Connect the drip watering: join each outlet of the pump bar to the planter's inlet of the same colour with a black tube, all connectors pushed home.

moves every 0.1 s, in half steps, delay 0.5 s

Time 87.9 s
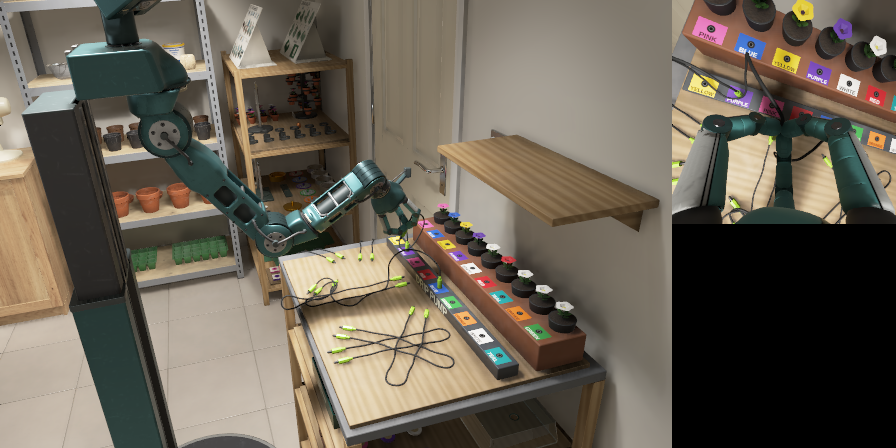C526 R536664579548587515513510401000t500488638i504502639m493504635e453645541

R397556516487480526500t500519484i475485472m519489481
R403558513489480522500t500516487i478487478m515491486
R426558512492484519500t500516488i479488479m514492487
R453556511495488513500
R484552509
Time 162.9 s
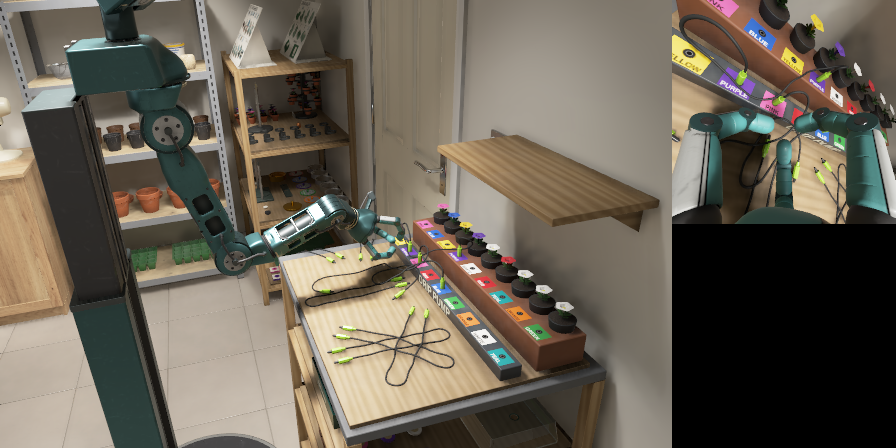C526 R532676581582557506520481404026t500479636i519511637m481511637e428654539

Re498462500
R500500500e500466500
Re500472500
R500498500e500478500
Re500486500
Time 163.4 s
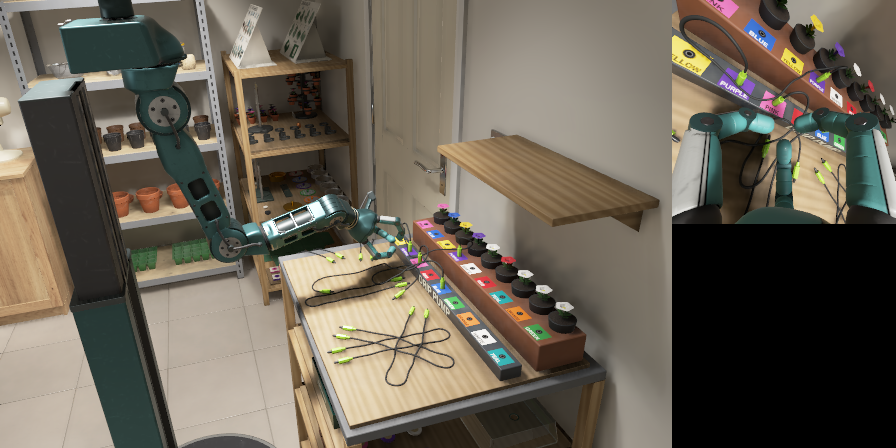C526 R532676581582557506520481404026t500479636i519511637m482511637e426645538

hold
hold
hold
R502498500 B499500500
R506498501 B497500500
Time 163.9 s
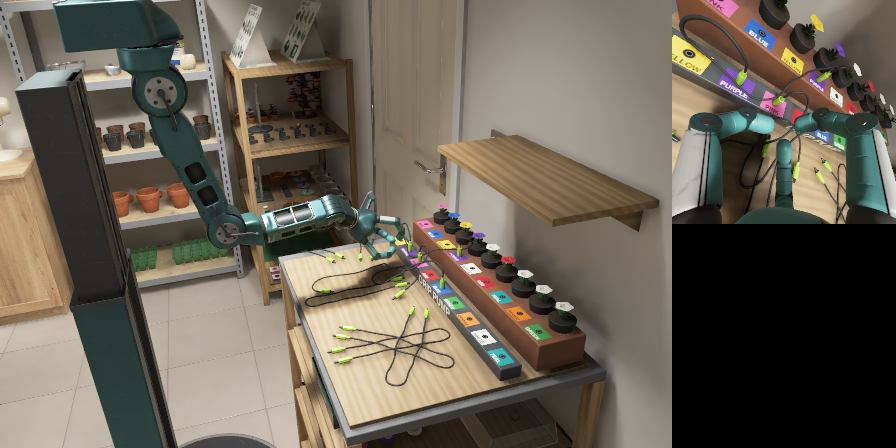C526 R532676581582557506520481404026t500479636i519511637m482511637e426636538

R510500502 B495500500
R513498505 B493500500
R517498506 B491500500
R521498506 B488500500
R523500507 B487500500
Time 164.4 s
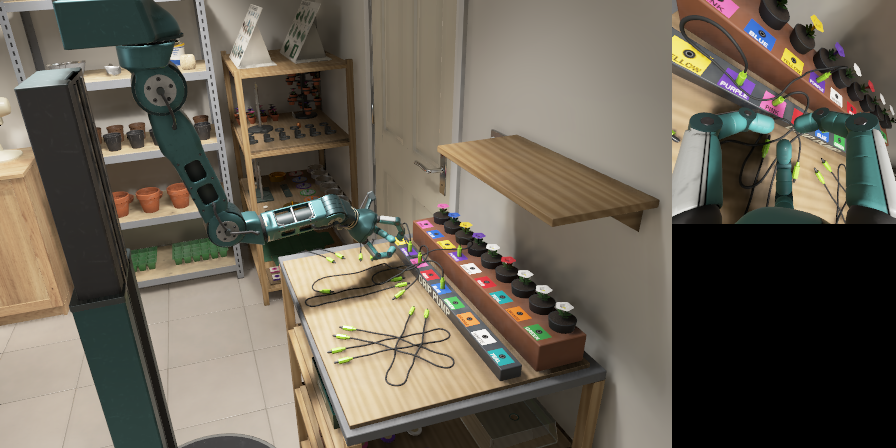C526 R532676581582557506520481404026t500479636i519511637m482511637e426635538

R527498508 B486500500
R527498508 B485500500
R529500508 B484500500
R529500508 B485500500
R527500508 B486500500
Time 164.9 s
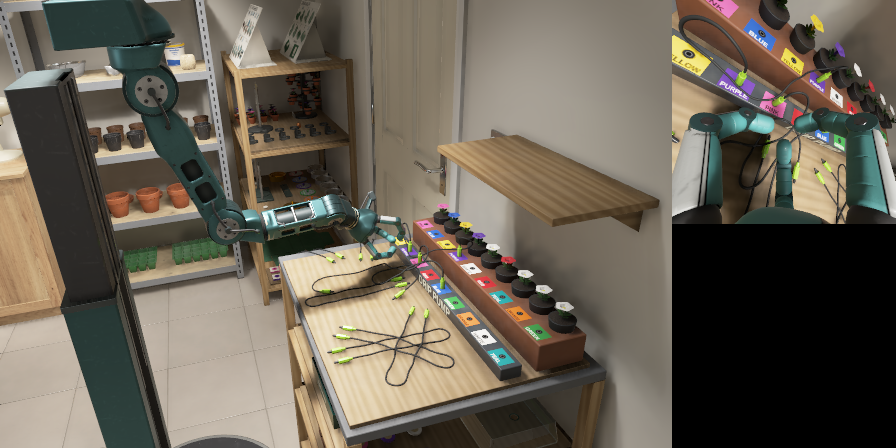C526 R532676581582557506520481404026t500479636i519511637m482511637e426634539

R527500508 B486500500
R527498508 B487500500
R521498506 B488500500
R517500506 B490500500
R513500505 B492500500
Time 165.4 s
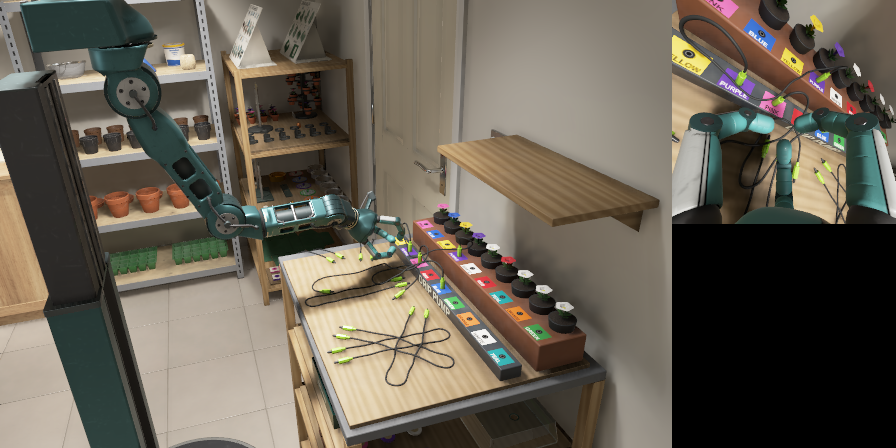C526 R532676581582557506520481404026t500479636i519511637m482511637e427631539

R509500504 B495500500
R508502502
hold
hold
R500500500
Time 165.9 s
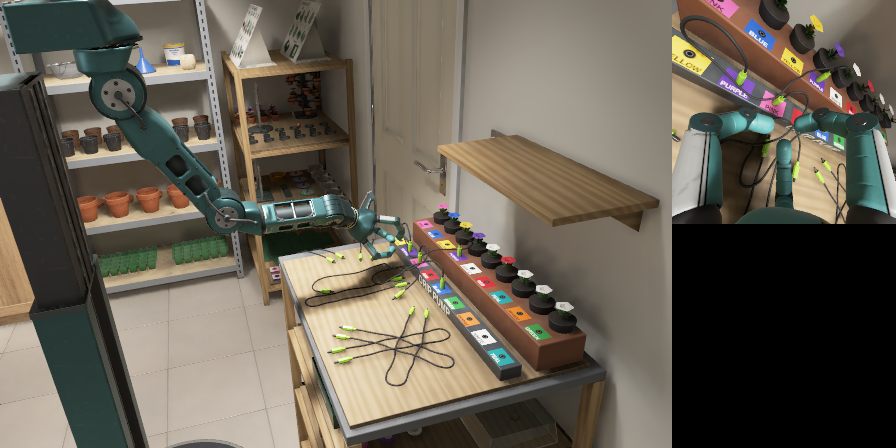C526 R532676581582557506520481404026t500479636i519511637m482511637e427627539

hold
hold
hold
hold
R498502502494494501500
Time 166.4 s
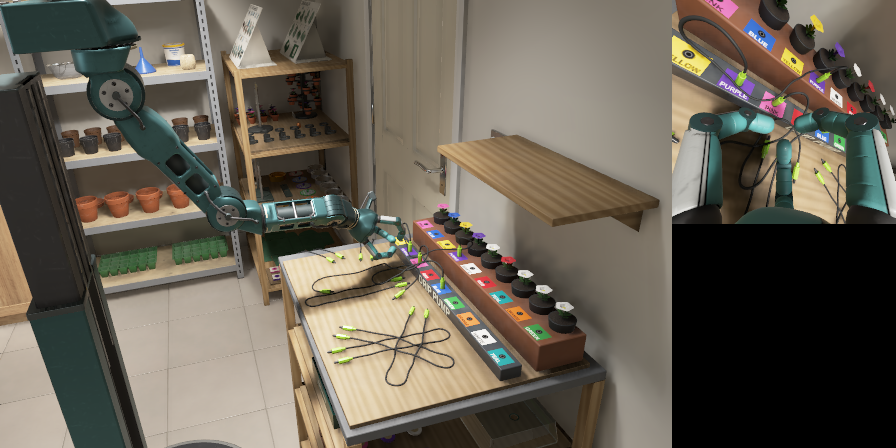C526 R532676581582557506520481404026t500479636i519511637m482511637e427626540

R494502501487486502500
R486502499477474502500
R478502496469464504500
R475506493462460507500
R475506493460458508500
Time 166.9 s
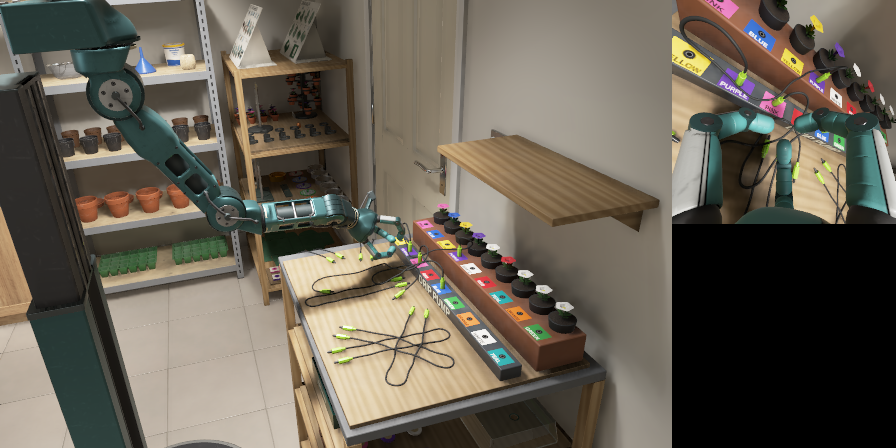C526 R532676581582557506521481404026t500479636i519511637m482511637e427626540

R475506493462456509500
R477504491461454510500
R476506489461454512500
R474506489462454515500
R472504488464454517500
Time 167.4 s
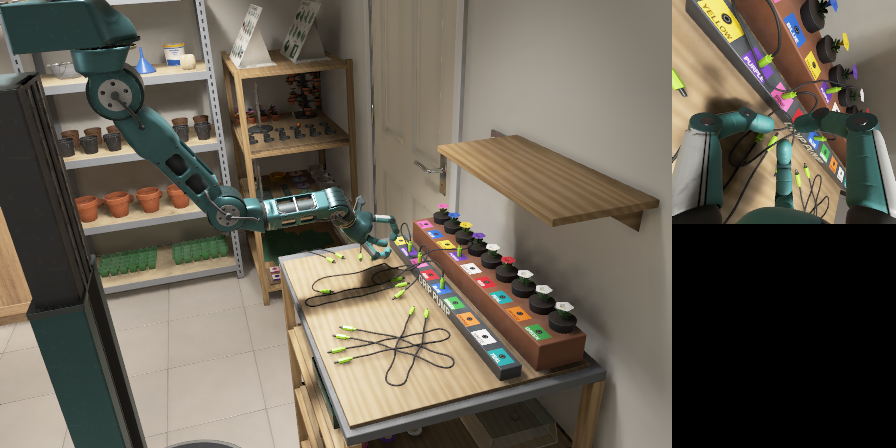C526 R527677580577563513548458423026t500479636i519511637m482511637e428626539

R472504488466454518500
R468504487467454520500
R466506487469454522500
R462506484471454525500
R459508481472454527500
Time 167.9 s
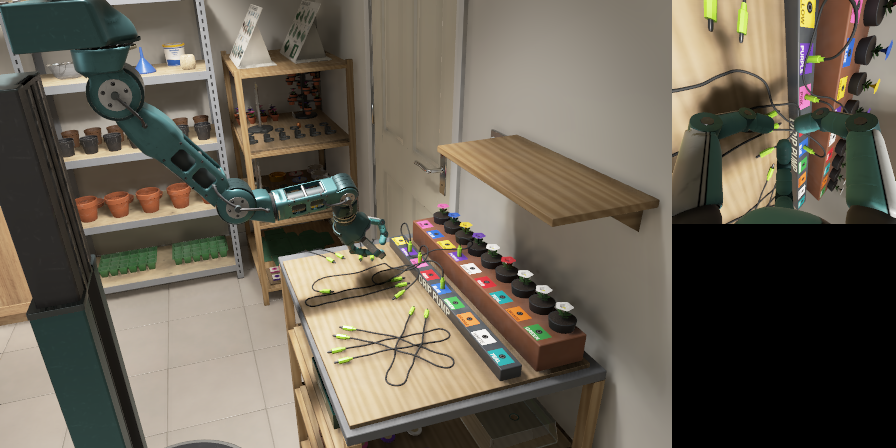C526 R519679578562576519577445469026t500479636i519511637m482511637e434622541

R455514481474452527500
R449520479474452527500
R442526476476452530500
R436530475478452530500
R434530472482456529500
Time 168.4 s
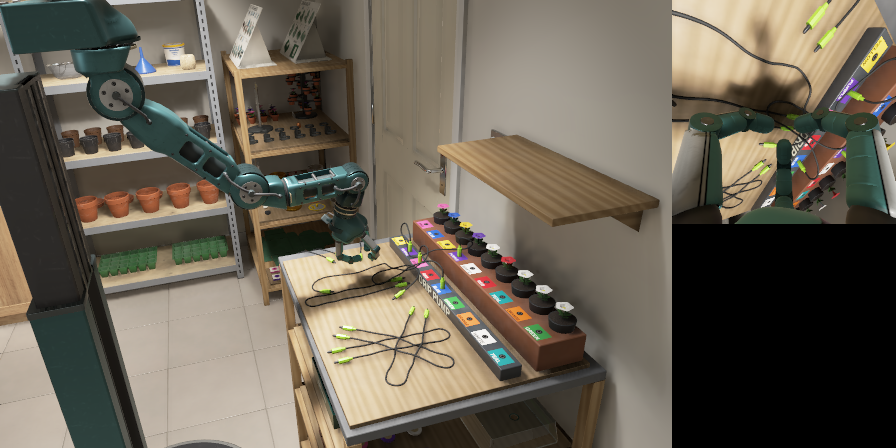C526 R509681574537591517589460522026t500479636i519511637m482511637e441615545

R434530472484460527500
R447524477487470522500
R466516485491480514500
R485508493494490507500
R494502499
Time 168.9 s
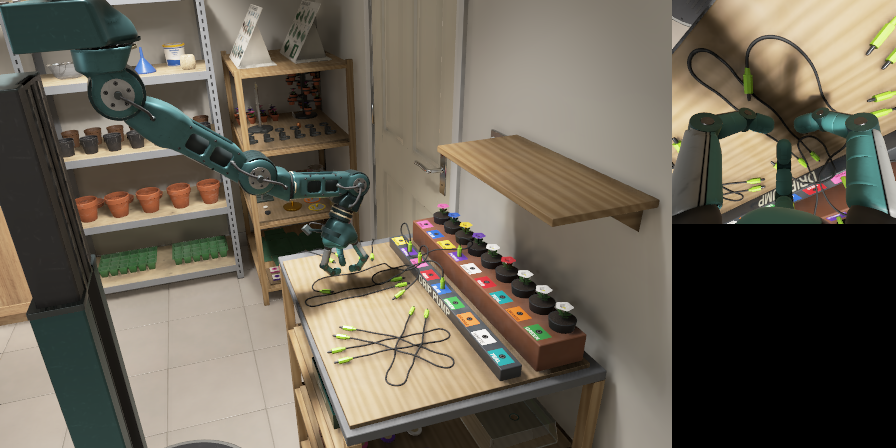C526 R493688567505600505575493566026t500479636i519511637m482511637e446609550

hold
hold
R495510503503500496500
R491520506504498493500
R482528507504496489500
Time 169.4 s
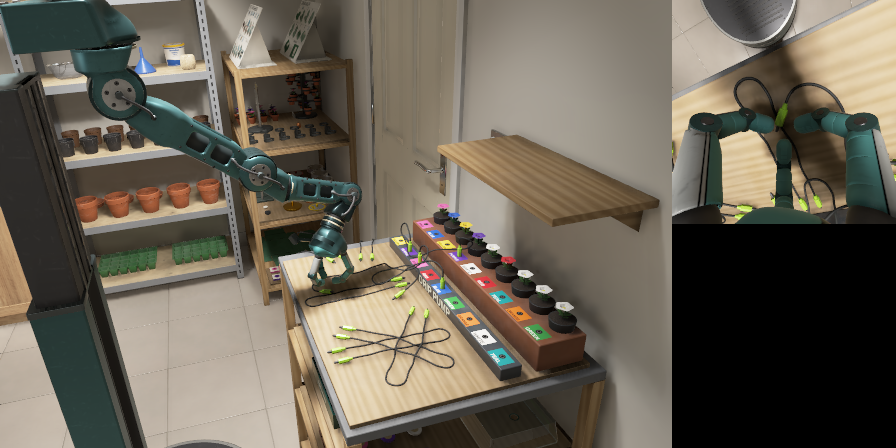C526 R482693562490599496560509580026t500479636i519511637m482511637e445608553

R480532506504494489500
R485530505504496491500
R495524503
R500516500503500496500
R500510500
